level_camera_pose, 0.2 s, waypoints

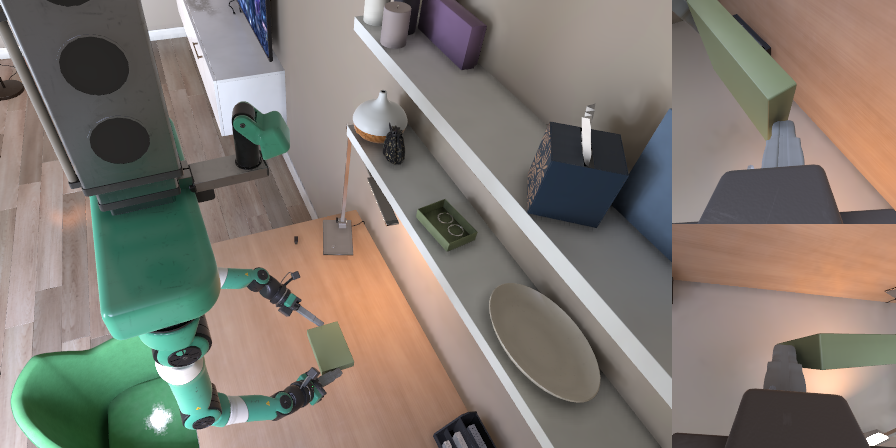R 58 1368 688, 65 45 61, -63 -13 77, 0. L 1 1365 856, 80 52 -30, -35 81 47, 0. Base. Camera 1624, 3 73 69, 100 -4 0
R514842422565545561437487577000 L500841464580552470465581547000 B500500500

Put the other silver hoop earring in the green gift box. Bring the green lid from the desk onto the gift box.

R517832424564545563436486575002 L502831464580551470466581547003
